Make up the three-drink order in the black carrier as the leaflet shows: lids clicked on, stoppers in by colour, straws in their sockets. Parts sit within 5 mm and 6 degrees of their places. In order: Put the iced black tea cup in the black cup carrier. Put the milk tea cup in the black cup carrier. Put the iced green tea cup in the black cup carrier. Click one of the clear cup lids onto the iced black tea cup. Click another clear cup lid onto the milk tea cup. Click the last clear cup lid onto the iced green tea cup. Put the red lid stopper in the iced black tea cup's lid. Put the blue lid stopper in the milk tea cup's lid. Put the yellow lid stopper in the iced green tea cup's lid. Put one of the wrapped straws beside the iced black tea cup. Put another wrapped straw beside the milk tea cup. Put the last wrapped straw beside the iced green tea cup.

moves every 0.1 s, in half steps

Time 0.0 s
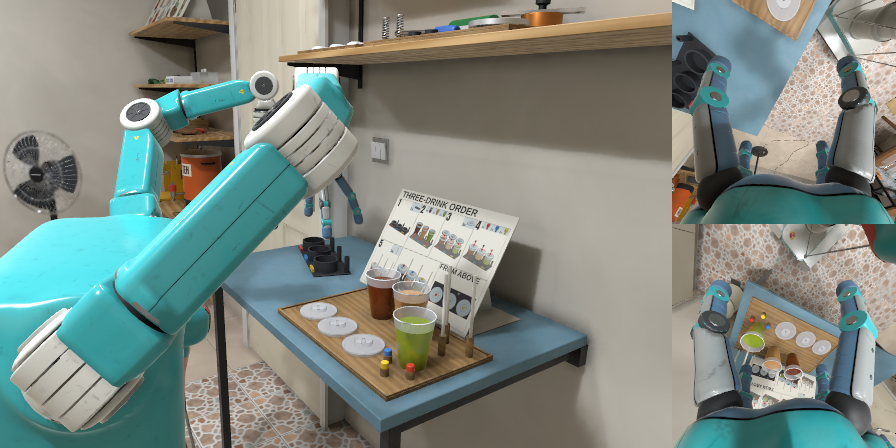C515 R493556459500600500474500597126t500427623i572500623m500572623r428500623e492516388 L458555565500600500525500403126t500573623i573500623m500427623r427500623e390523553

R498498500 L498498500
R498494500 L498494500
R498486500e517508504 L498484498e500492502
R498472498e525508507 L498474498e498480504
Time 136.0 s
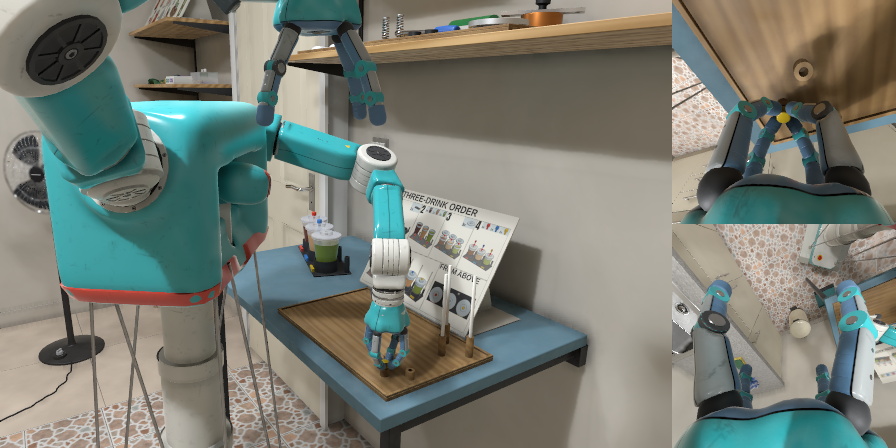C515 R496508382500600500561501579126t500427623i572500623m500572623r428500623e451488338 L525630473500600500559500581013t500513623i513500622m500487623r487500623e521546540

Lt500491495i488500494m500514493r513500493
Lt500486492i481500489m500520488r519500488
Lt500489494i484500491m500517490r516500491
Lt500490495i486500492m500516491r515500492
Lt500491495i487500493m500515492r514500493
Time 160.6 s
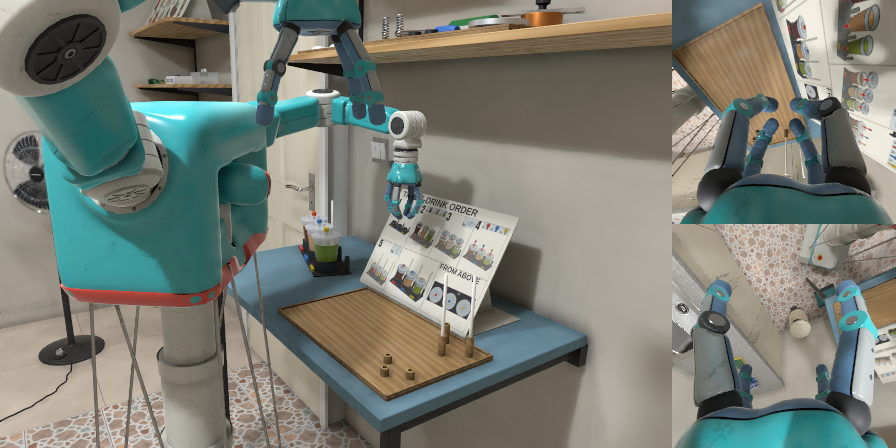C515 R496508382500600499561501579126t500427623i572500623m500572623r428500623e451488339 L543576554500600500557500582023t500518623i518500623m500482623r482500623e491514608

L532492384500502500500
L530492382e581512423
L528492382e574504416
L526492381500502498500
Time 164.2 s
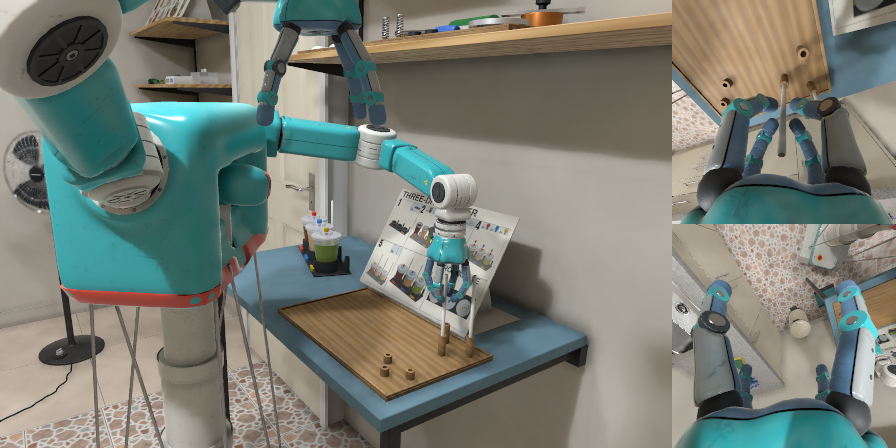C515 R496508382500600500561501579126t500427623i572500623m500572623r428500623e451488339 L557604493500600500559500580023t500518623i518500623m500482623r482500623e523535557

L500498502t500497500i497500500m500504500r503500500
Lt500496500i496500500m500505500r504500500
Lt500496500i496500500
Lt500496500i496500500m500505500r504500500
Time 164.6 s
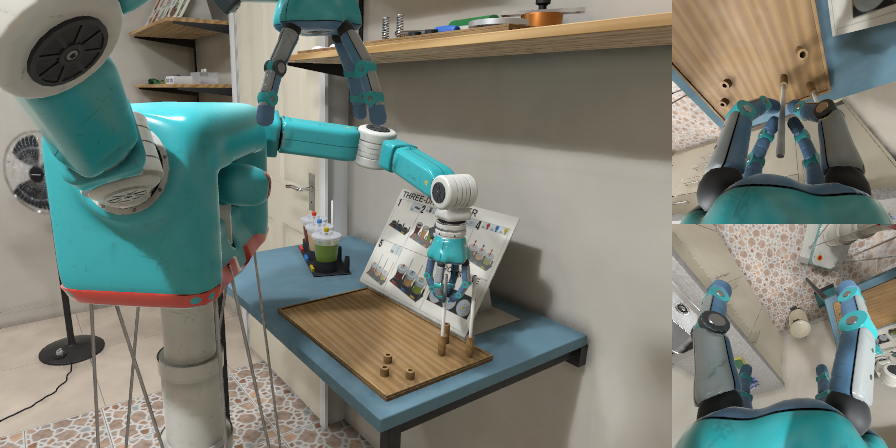C515 R496508382500600500561501579126t500427623i572500623m500572623r428500623e451488339 L557604493500600500559500580014t500514623i514500623m500486623r485500623e523535557

Lt500496500i496500500m500505500r504500500
Lt500496500i495500500r504500500
Lt500499500i499500500m500501499r501500500
Lt500492496i487500493m500513493r513500493
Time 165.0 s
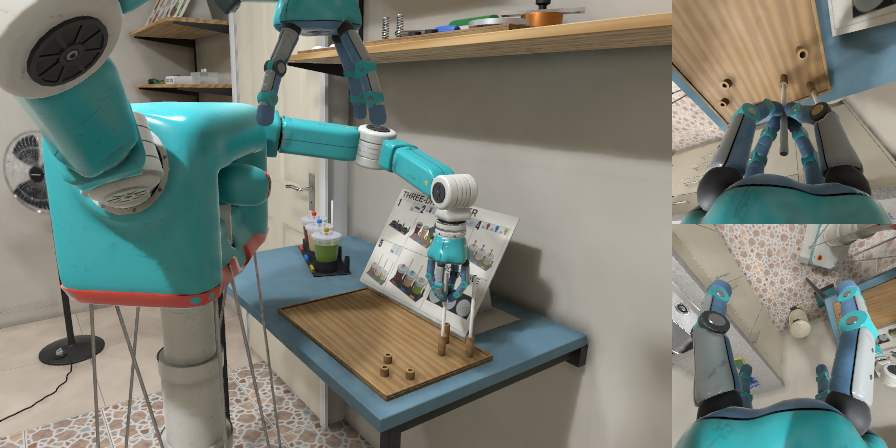C515 R496508382500600500561501579126t500427623i572500623m500572623r428500623e451488339 L557604493500600500559500580007t500510623i511500623m500490623r489500623e523535557

L498494500t500497500i496500500m500504500r504500500
L498480500t500501501i500500501m500499501r500500501
L498462500t500491494i486500491m500513491r513500492
L498446500t500480485i472500476m500528476r528500477
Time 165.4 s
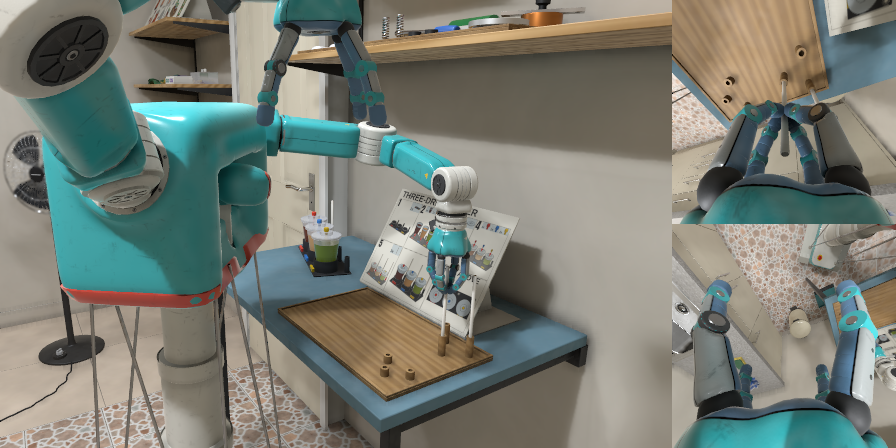C515 R497508382500600500561501579126t500427623i572500623m500572623r428500623e451488339 L557599493500600500559500580002t500509622i508500622m500493622r492500622e523533557

L498436500t500473477i464500463m500535464r535500464
L497428508i466500466m500534466r534500466
L494426523i467500467m500533468r533500468
L487432554m500531470
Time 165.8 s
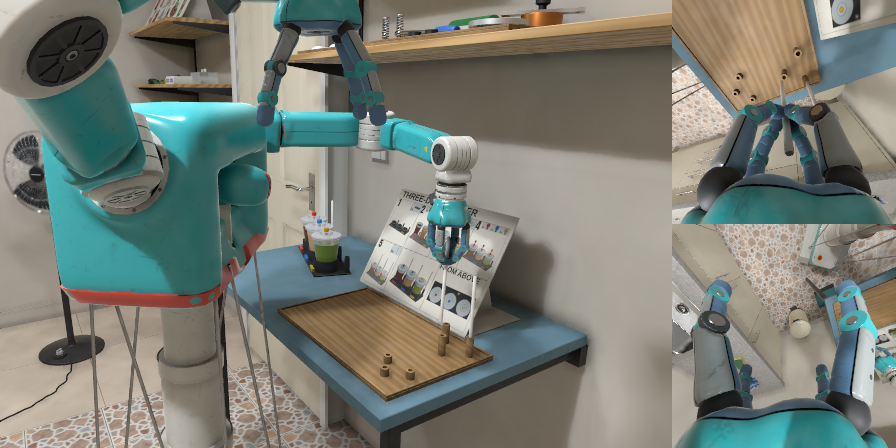C515 R497508382500600500561501579126t500427623i572500623m500572623r428500623e451488339 L557586495500600500559500581000t500508622i507500621m500495620r493500621e523525561

L482438580500498500500i467500468
L478454599
L477468605
L473480605500498500500
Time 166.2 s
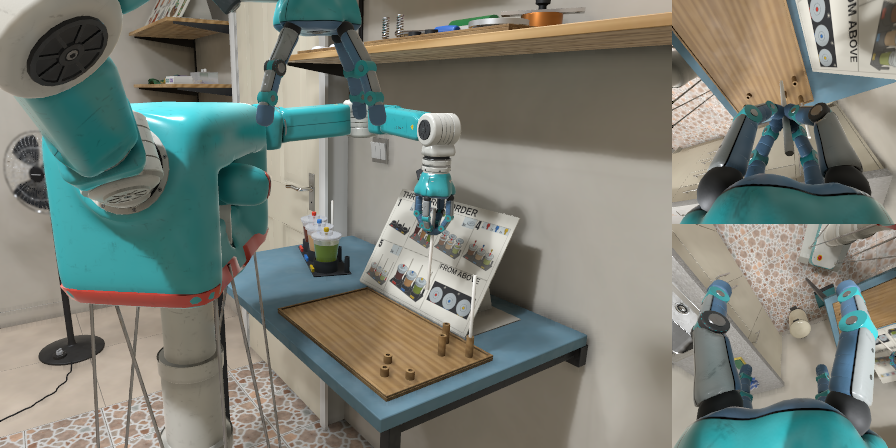C515 R496508382500600500561501579126t500427623i572500623m500572623r428500623e451488339 L553576515500600500558500581000t500508622i507500621m500495620r493500621e516519579

L471484608
L471490610
L469494608500498500500
L467496606
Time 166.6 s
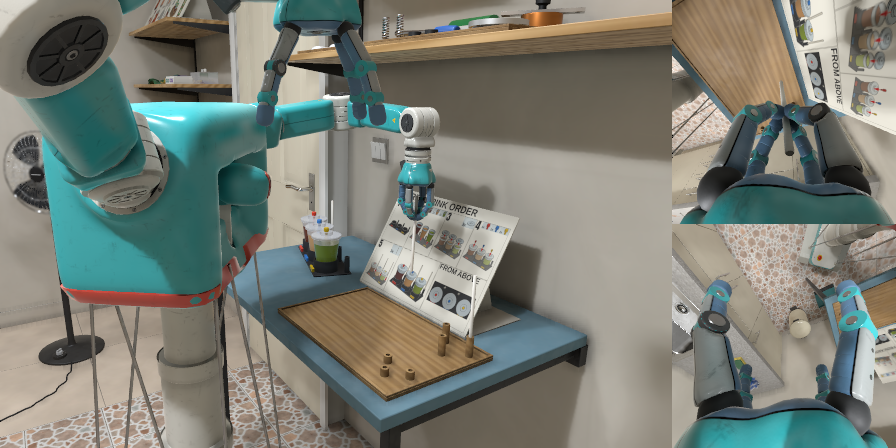C515 R496508382499600500561501579126t500427623i572500623m500572623r428500623e451488339 L546574542501600499557500582000t500508622i507500621m500495620r493500621e503516598

L467496606
L465496606502498500500e420474559
L463498606
L461498607500498502500
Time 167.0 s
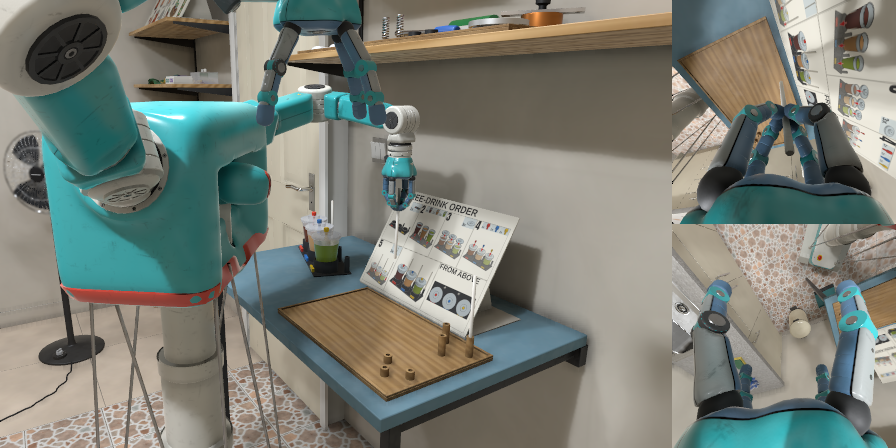C515 R496508382500600500561501579126t500427623i572500623m500572623r428500623e451488339 L539574565500600500556500583000t500508622i506500621m500495620r493500621e485511611

L461496605
L460496603500498500500t500473477i467501468m500531471r533501469
L458498603i467501468r532501469
L456498603500498500500i467501468r533501469
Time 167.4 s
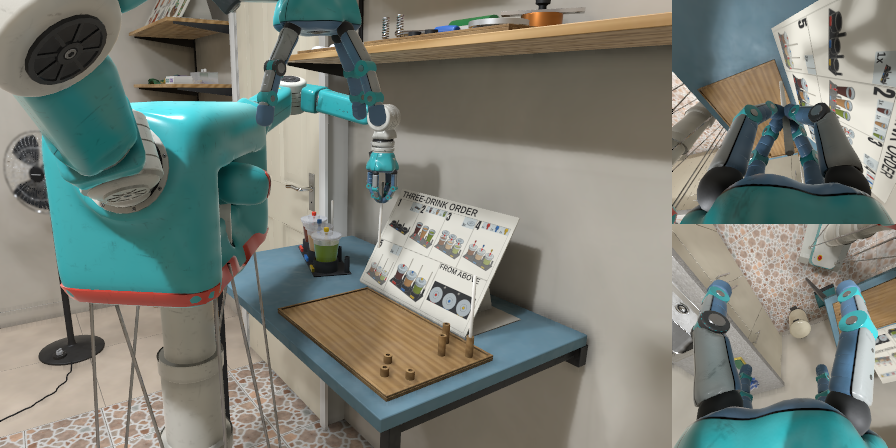C515 R496508382500600500561501579126t500427623i572500623m500572623r428500623e451488339 L530574588500600500555500584000t500508622i506500621m500495620r493500621e467506618

L456496603i467501468r533501469
L454496601502498500500i467501468r533501469
L452496601502498500500i467502468r532502469
L452496601i467502468r532502469
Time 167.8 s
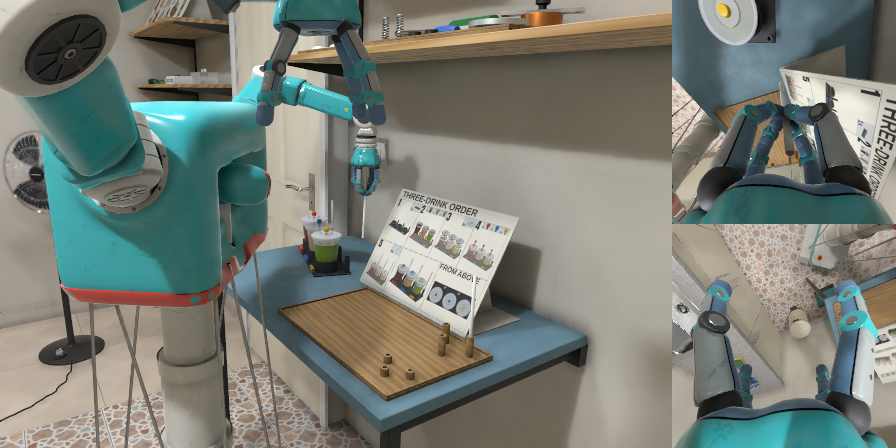C515 R496508382500600500561501579126t500427623i572500623m500572623r428500623e451488339 L520574610500600500554500584000t500508622i506500621m500495620r493500621e452500619

L450498600500498498500i467502468r532502469
L448498598i467502468m500531472r532502469
L448498598500498500500i467502468r532502469
L451506592502498500500i467502468r532502469e474496497
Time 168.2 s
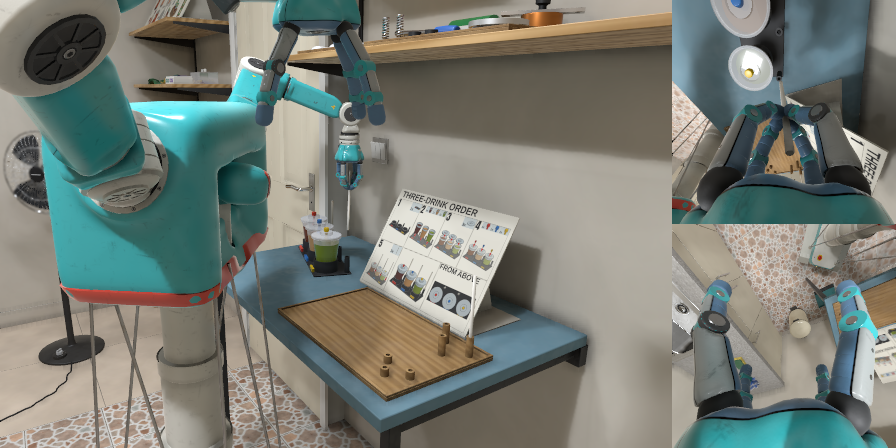C515 R496508382500600500561501579126t500427623i572500623m500572623r428500623e451488339 L509574632500600500553500585000t500508622i506500621m500495620r493500621e443495617

L454520581502498500500i467502468r532502469
L466542560i467502468r532502469
L478558540t500473476i467502468r532502469
L490556519i467502468r532502469
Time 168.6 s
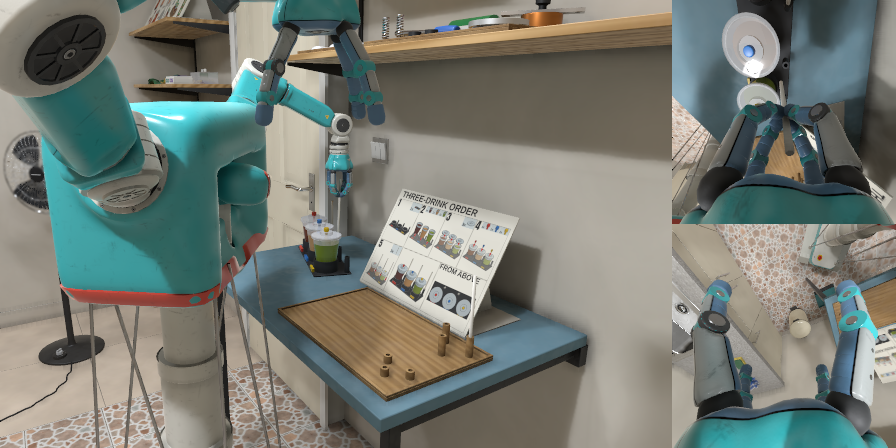C515 R496508382500600500561501579126t500427623i572500623m500572623r428500623e451488339 L503585643500600500552500585000t500508622i507500621m500495620r493500621e442497618

L497542506i467502468r532502469
L500522500i467502468r532502469
Li467502468r532502469
L498498498i467502468r532502469
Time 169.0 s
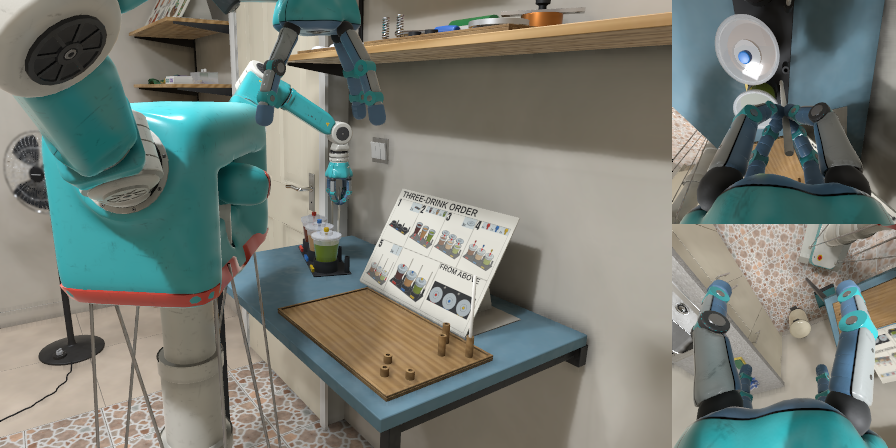C515 R496508382500600500561501579126t500427623i572500623m500572623r428500623e451488339 L503589644500600500552500585000t500508621i507500621m500495620r493500621e445498618

Li467502468r532503469
Li467502468r532503469
Li467503468m500530472r532503469
Li467503468r532503469
Li467503468r532503469
Li467503468r532503469
Li467503468r532503469
Li467503468r532503469
Li467503468m500530473r532503469
L500498502i467503468r532503469
L504504516i467503468r532503469
L507510527i467503468r532503469
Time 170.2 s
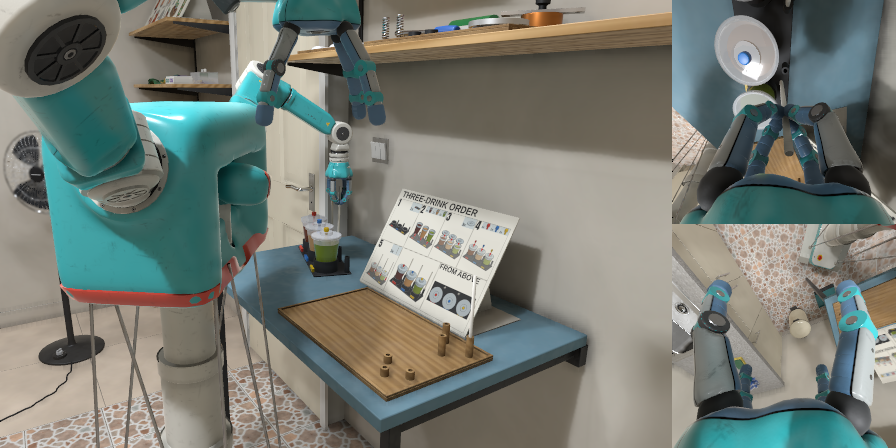C515 R496508382500600500561501579126t500427623i572500623m500572623r428500623e451488339 L503589645500600500552500585000t500508621i507500621m500495620r493500621e445499619

L507518525i467503468r532503469
L504524516i467503468r532503469
L501522506i467503468r532503469
L498516502i467503468r532503469
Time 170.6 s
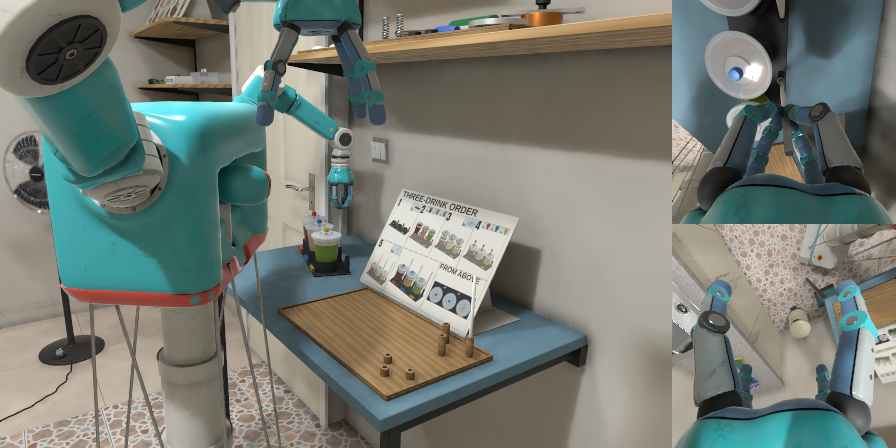C515 R496508382500600500561501579126t500427623i572500623m500572623r428500623e451488339 L504594649500600500552500585000t500508621i507500621m500495620r493500621e449502620

L498508500t500473476i467503468r532503470
Li467503468r532503470
Li467503468r532503470
Li467503468m500530474r532503470
L500500500i467503468r532503470
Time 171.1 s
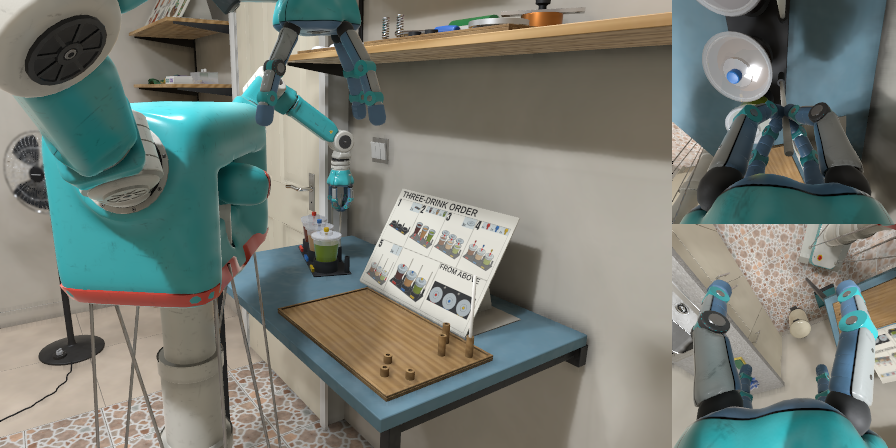C515 R496508382500600500561501579126t500427623i572500623m500572623r428500623e451488339 L504596649500600500552500585000t500508621i507500621m500495620r493500621e450502620

L497512494i467503468r532503470
L495526488i467503468r532503470
L495536486i467503468r532503470
L495540490i467503468r532503470
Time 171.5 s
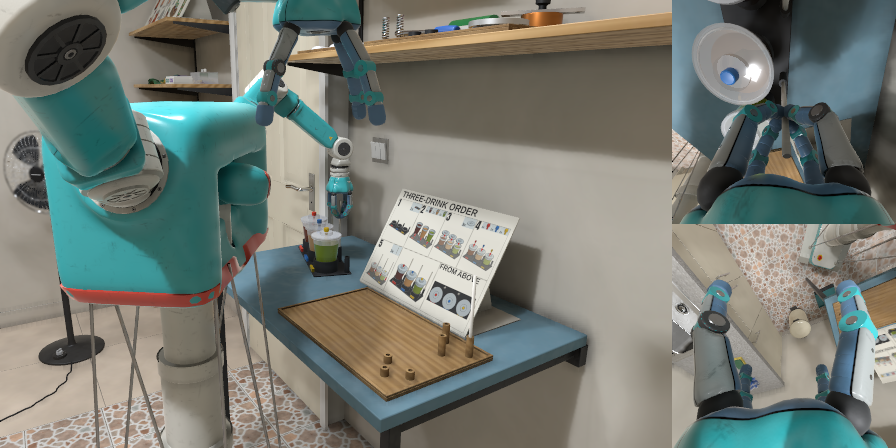C515 R496508382500600500561501579126t500427623i572500623m500572623r428500623e451488339 L503602646500600500552500585000t500508621i507500621m500494621r493500621e451503620

L498536496t500473476i467503468m500530473r533503469
L498526500i467503467m500531472r533503469
L498512500t500473476i467503468r533503469
L498504498t500474477i467503468r533503470
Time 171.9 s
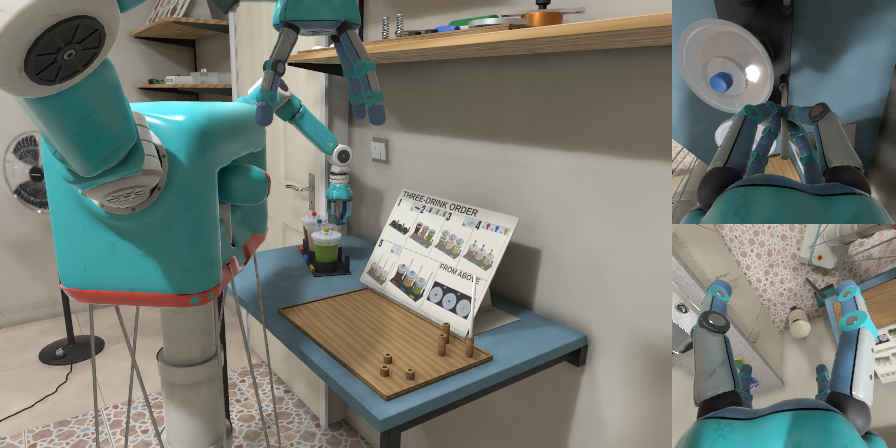C515 R496508382500600500561501579126t500427623i572500623m500572623r428500623e451488339 L503606646500600500552500585000t500507621i507500621m500494621r493500621e453505620

Li467503468r533503469
Li467503468r533503469
Lt500479483i473502477m500525480r527502478
L498502500t500492495i489501494m500510494r510501494
Lt500501500i501500500m500499500r499500500
L500500500t500502500i502500500m500498500r498500500
Lt500503500i503500500m500497500r498500500
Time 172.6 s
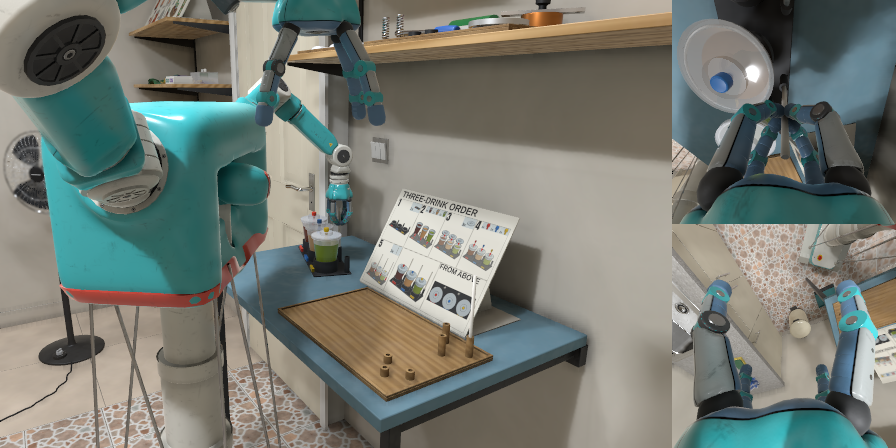C515 R496508382500600500561501579126t500427623i572500623m500572623r428500623e451488339 L503606646500600500552500585005t500510621i509500621m500492621r491500621e453505620

L500498500t500503500i503500500m500497500r497500500
L498494500t500507501i507500501m500492501r493500501
L498478500t500505501i507500501m500492501
L500460498t500504501i506500501m500494501r494500501
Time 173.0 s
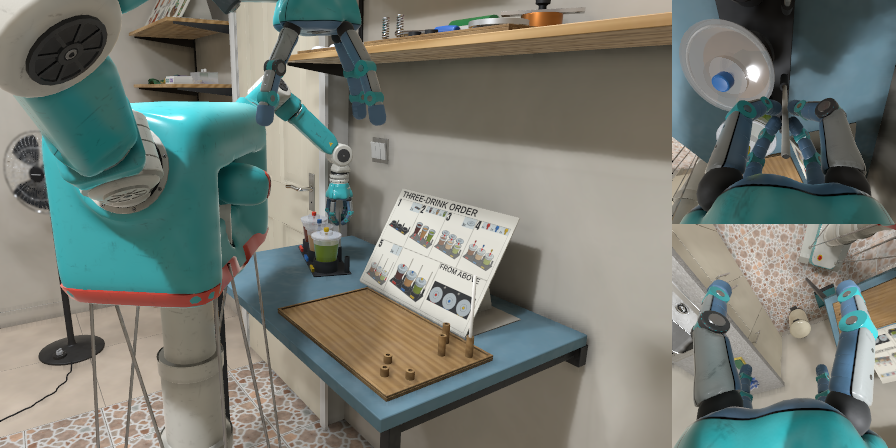C515 R496508382500600500561501579126t500427623i572500623m500572623r428500623e451488339 L503605646500600500552500585017t500516622i514500622m500486622r485500622e452505620

L500442498t500502501r497500501
L498430498i502500501m500498501r498500501
L497438494
L497452488
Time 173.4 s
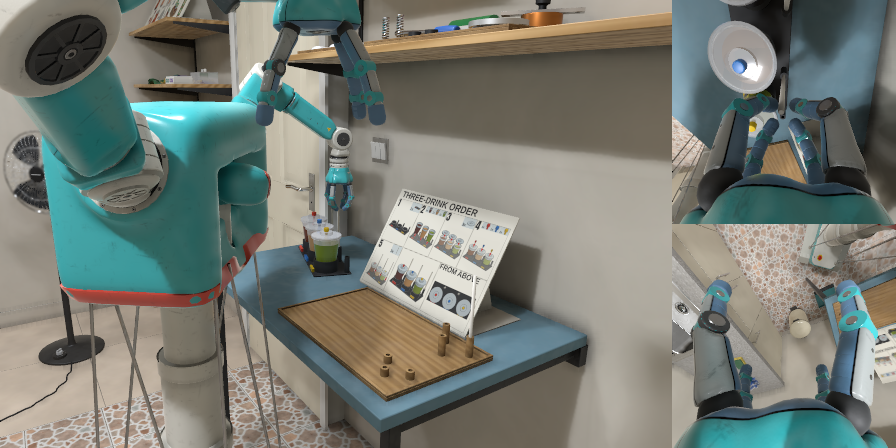C515 R496508382500600500561501579126t500427623i572500623m500572623r428500623e451488339 L503593646500600500552500585022t500518623i518500623m500483623r482500623e447499619

L492466465
L488474439e465480492
L485478411e461480490
L485480393e465482490
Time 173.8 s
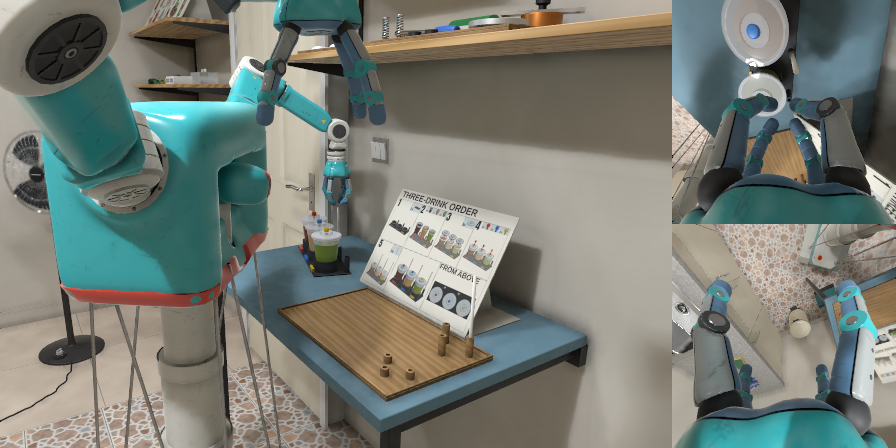C515 R496508382500600499561501579126t500427623i572500623m500572623r428500623e451488339 L501586633500600501552499585022t500518623i518500623m500482623r482500623e440495617

L488484385
L494486380
L496490382
L502490379498500502500
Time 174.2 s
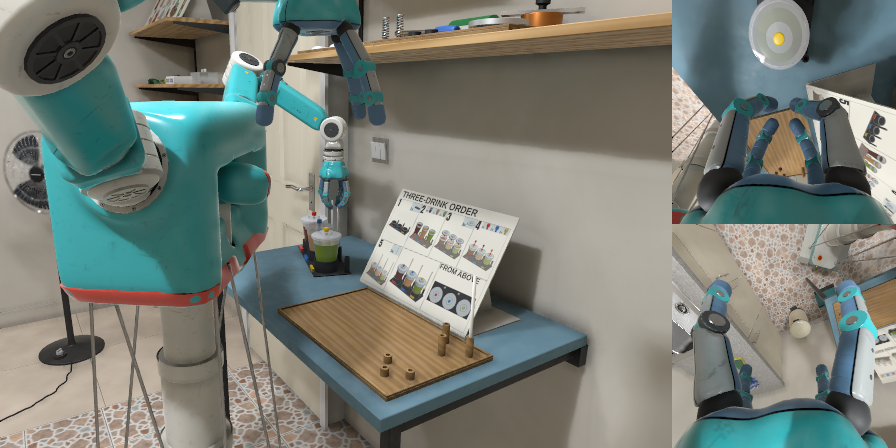C515 R496508382500600499561501579126t500427623i572500623m500572623r428500623e451488339 L499583608501600501552499585022t500518623i518500623m500482623r482500623e436492615

L508490381
L512490380
L520492381
L526492383
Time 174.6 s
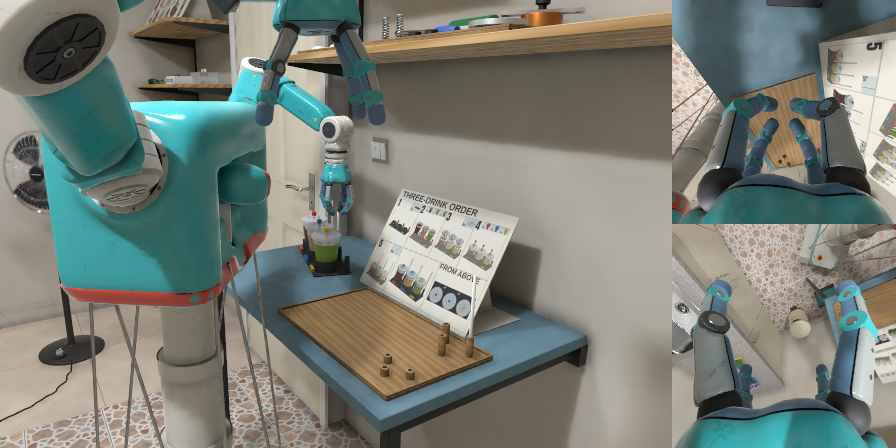C515 R496508382500600499561501579126t500427623i572500623m500572623r428500623e451488339 L502581581500600500552500585022t500518623i518500623m500482623r482500623e447496618

L532490386
L537490388
L543492387e634558478
L549490390e636550458
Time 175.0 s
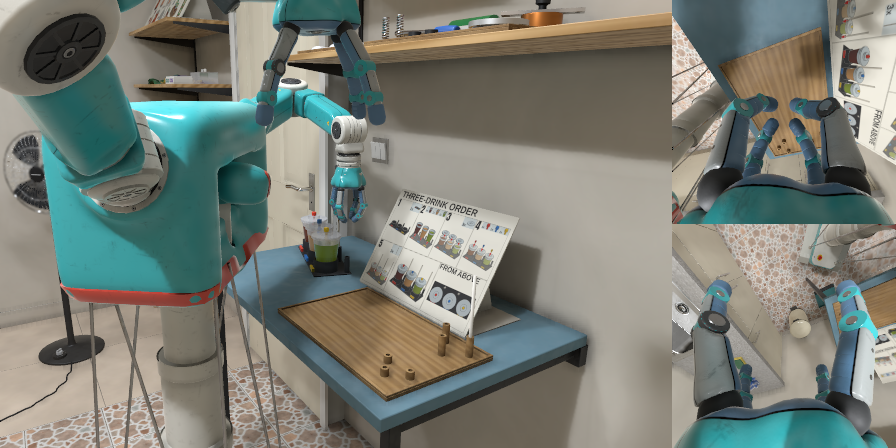C515 R496508382500600499561501579126t500427623i572500623m500572623r428500623e451488338 L510580556501600500552500585022t500518623i518500623m500482623r482500623e472509617

L555490394500500502500e633544442
L560490397
L566490401
L571490404
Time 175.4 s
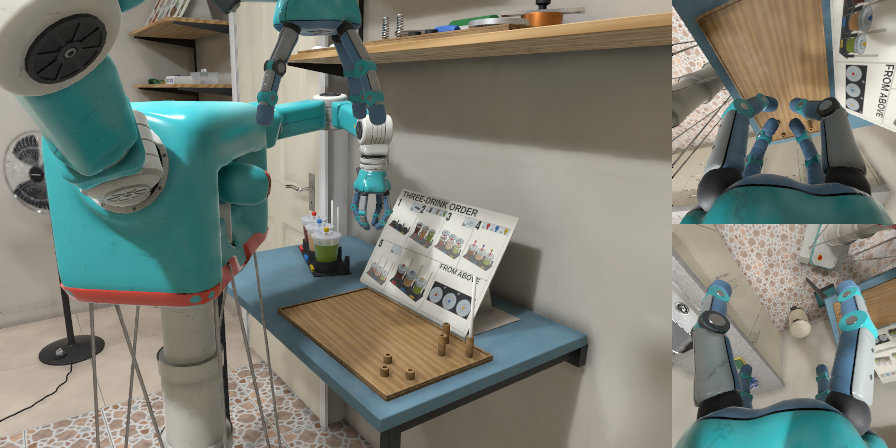C515 R496508382500600499561501579126t500427623i572500623m500572623r428500623e451488339 L523578534499600500552500585022t500518623i518500623m500482623r482500623e499517603

L575490408
L579490411
L584490417
L588490420
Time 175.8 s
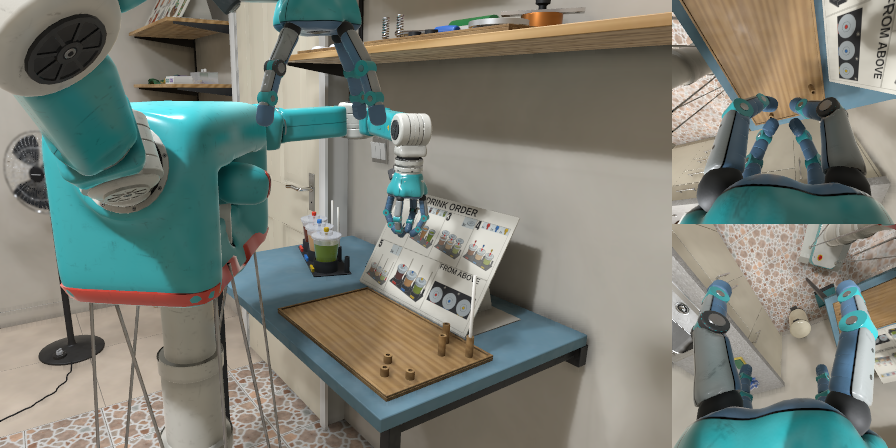C515 R496508382500600499561501579126t500427623i572500623m500572623r428500623e451488338 L541576514499600501552500585022t500518623i518500623m500482623r482500623e515521583

L591490424
L591492428498500498500
L590494434
L583494445
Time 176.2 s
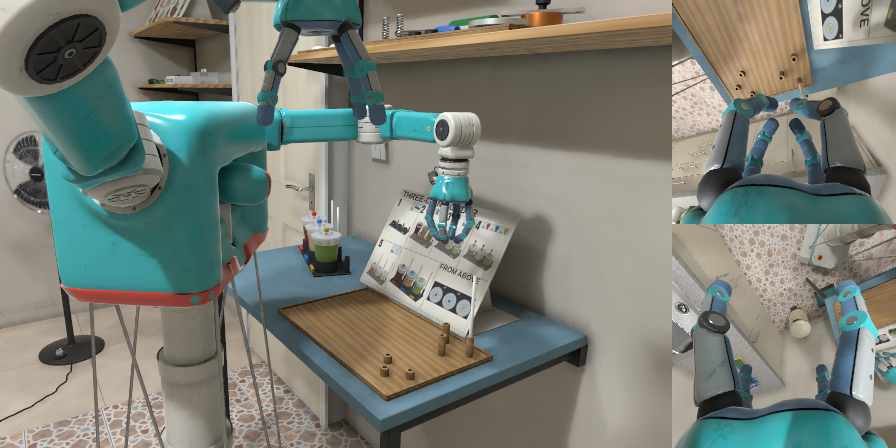C515 R497508382500600499561501579126t500427623i572500623m500572623r428500623e451488339 L560575498499600500552500585022t500518623i518500623m500482623r482500623e523522561

L564498459
L543504473
L523512488
L508518497
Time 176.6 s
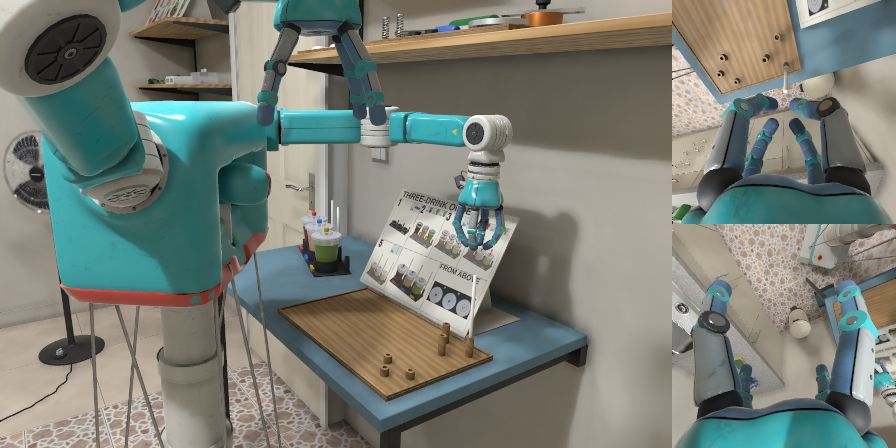C515 R497508382500600500561501579126t500427623i572500623m500572623r428500623e451488339 L571576491499600500552500585022t500518623i518500623m500482623r482500623e525523548

L500514502
hold
hold
hold
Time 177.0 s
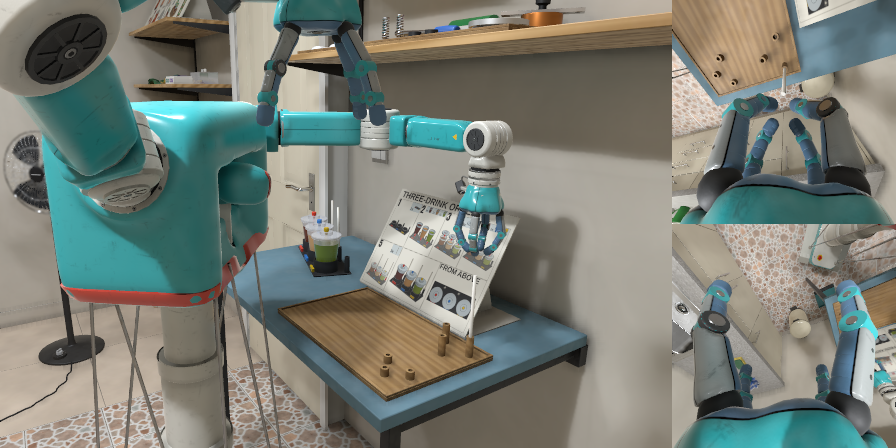C515 R497508382500600500561501579126t500427623i572500623m500572623r428500623e451488339 L571578491500600500552500585022t500518623i518500623m500482623r482500623e525524548

hold
L498510500
L498526502
L498540502
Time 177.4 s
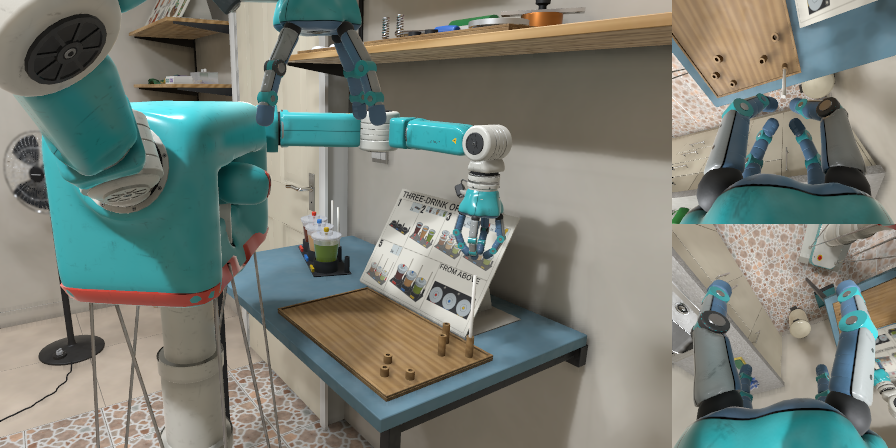C515 R496508382500600500561501579126t500427623i572500623m500572623r428500623e451488339 L571581492500600500552500585022t500518623i518500623m500482623r482500623e525525549

L500550502
L500554500
L498556500
L498554500
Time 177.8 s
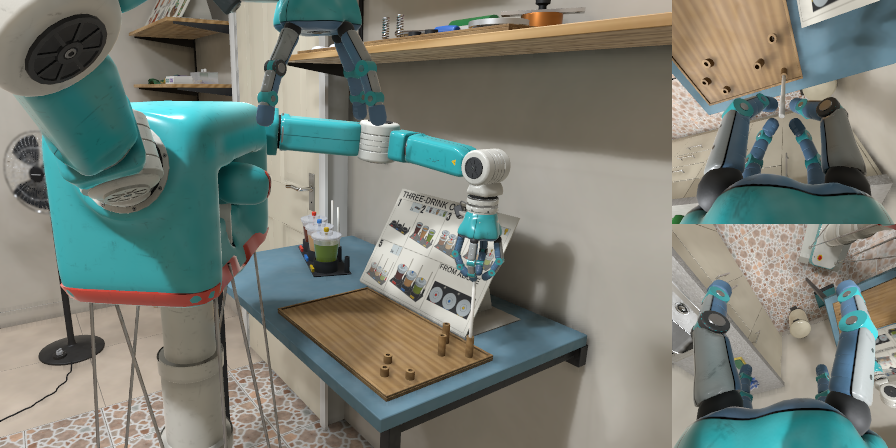C515 R497508382500600500561501579126t500427623i572500623m500572623r428500623e451488339 L571593492500600500552500585022t500518623i518500623m500482623r482500623e524532548

L498554502
L498544500
L498532500
L498514500
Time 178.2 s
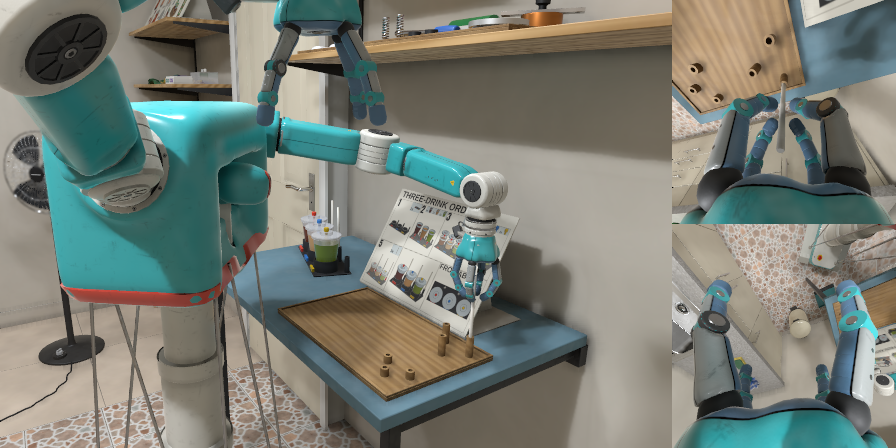C515 R497508382500600500561501579126t500427623i572500623m500572623r428500623e451488339 L571603492500600500552500585022t500518623i518500623m500482623r482500623e524537546

L498502500
hold
hold
Lt500496500i496500500m500504500r504500500
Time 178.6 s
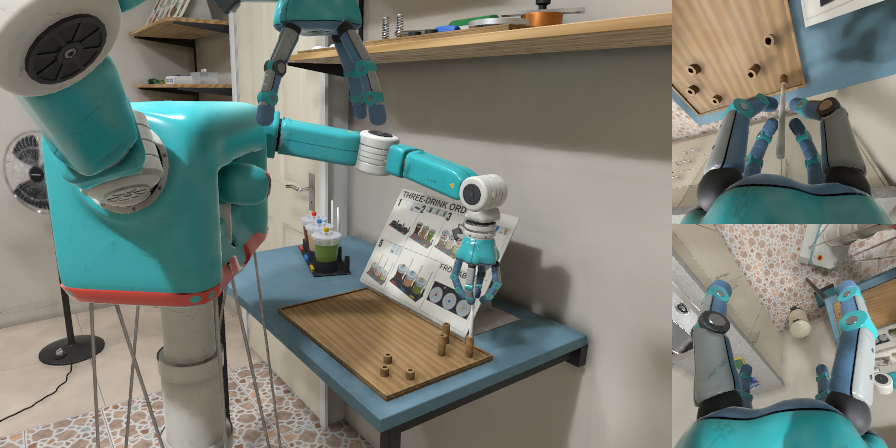C515 R496508382500600500561501579126t500427623i572500623m500572623r428500623e451488339 L571604492500600500552500585022t500518623i518500623m500482623r482500623e524537546

Li495500500m500505500r505500500
Lt500495500i495500500m500505500
Lt500496500i494500500m500505500r505500500
Lt500496500i495500500m500505500r505500500
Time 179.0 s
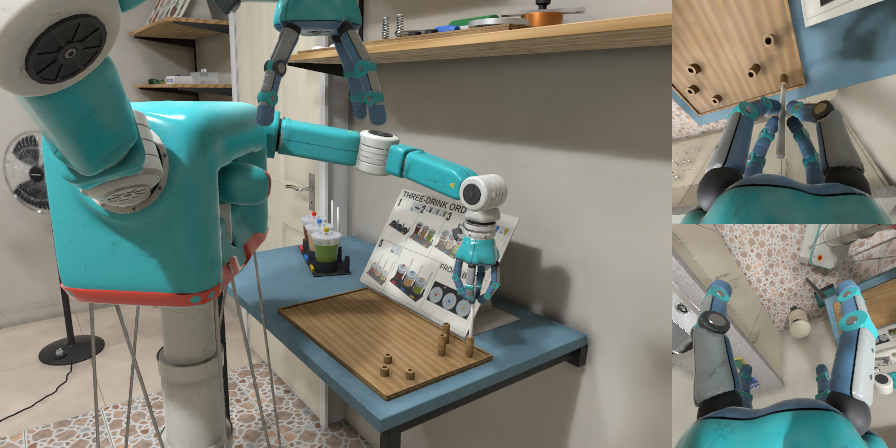C515 R496508382500600500561501579126t500427623i572500623m500572623r428500623e451488339 L571604492500600500552500585012t500512623i513500623m500487623r487500623e524537546

Lt500497498i494500497m500506497r505500497
Lt500486492i480500487m500520487r520500487
Lt500497498i494500497m500506497r506500497
Lt500489494i483500490m500517490r517500490
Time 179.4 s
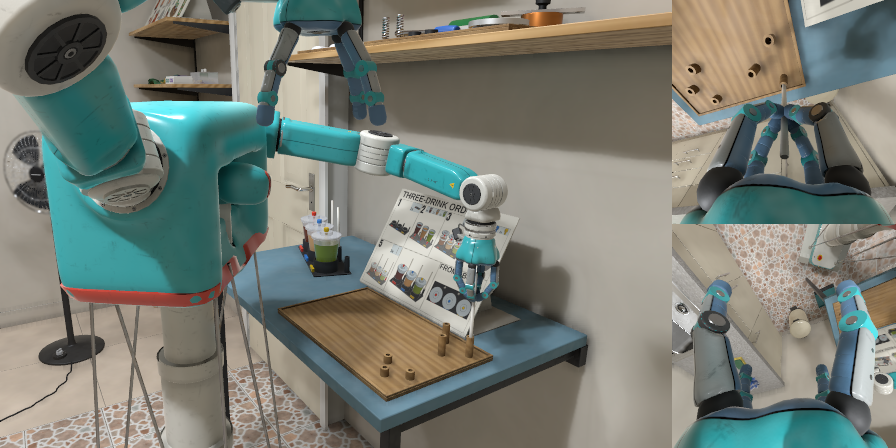C515 R497508382500600500561501579126t500427623i572500623m500572623r428500623e451488339 L571604492500600500552500585003t500509621i508500622m500492622r492500621e524537546

Lt500480486i470500476m500529477r529500477
Lt500475480i465500466m500535467r535500467
Lt500477482i467500469m500533470r533500470
Lt500478483i468500472m500531473r531500473
Lt500479484i469500473m500530474r530500474
Li470500474m500529475r530500475
L498494500t500477482i467500470m500532471r532500471
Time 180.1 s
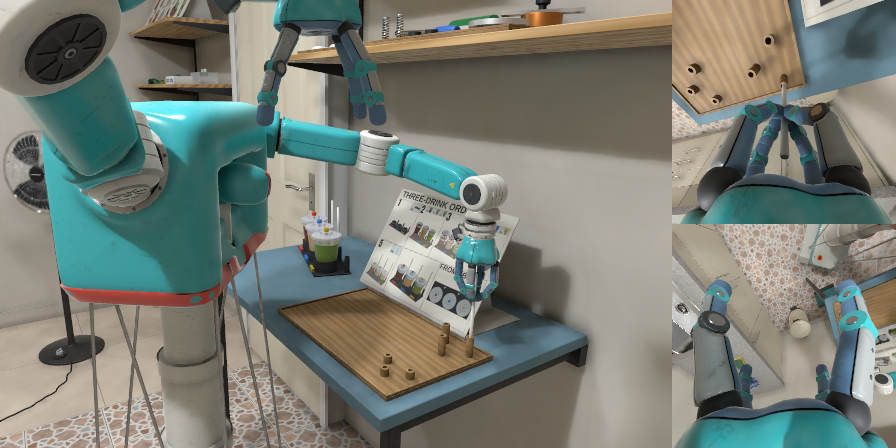C515 R497508382500600500561501579126t500427623i572500623m500572623r428500623e451488339 L571604492500600500552500585001t500507621i507500621m500493621r493500621e524537546

L498480500t500476480i466500467m500534468r534500468
L498462500t500475480i465500466m500534467r534500467
L498446500
L496438500
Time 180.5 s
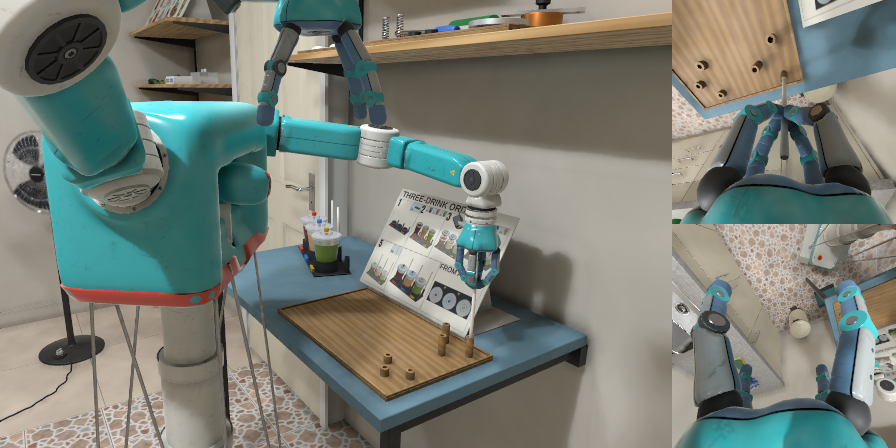C515 R497508382500600500561501579126t500427623i572500623m500572623r428500623e451488339 L571595492500600500552500585000t500507621i507500621m500493621r493500621e524534548

L486436505
L473436513
L444444526
L418454539
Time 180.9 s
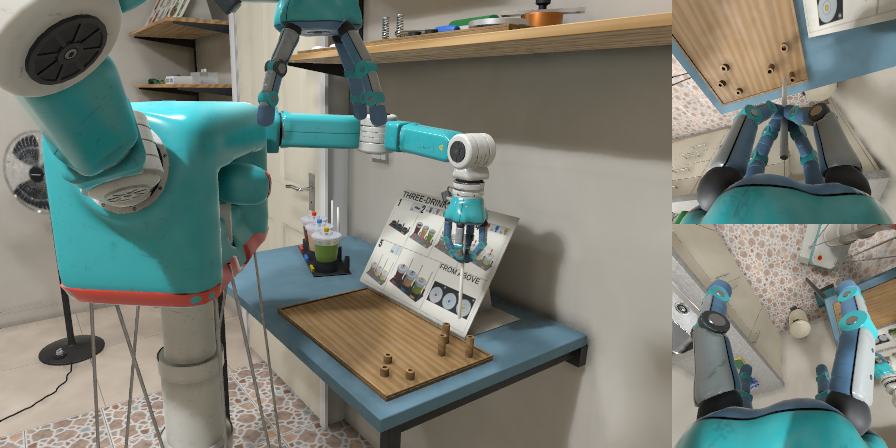C515 R497508382499600500561501579126t500427623i572500623m500572623r428500623e451488339 L563583496500600500552500585000t500507621i507500621m500493621r493500621e524527556

L407466550
L403476556
L402484560
L404490564502500502500
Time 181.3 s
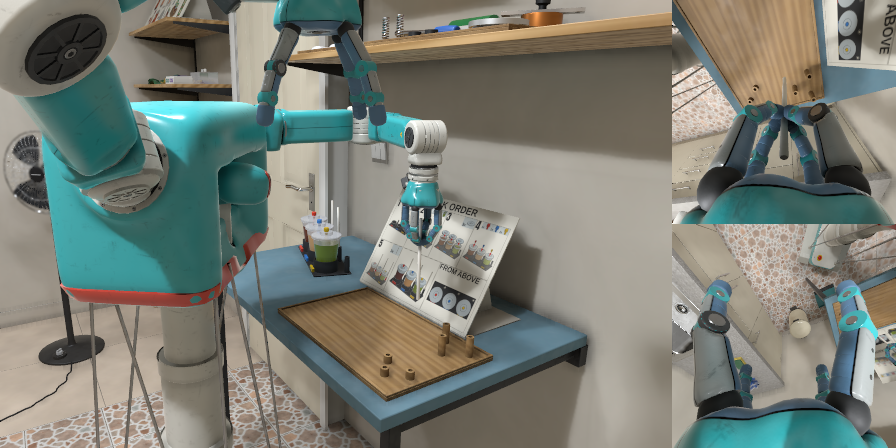C515 R497508382499600500561501579126t500427623i572500623m500572623r428500623e451488339 L542579508501600500552500585000t500507621i507500621m500493621r493500621e518523576

L409492570
L413494575
L420496579e440482585
L424498584e432476579
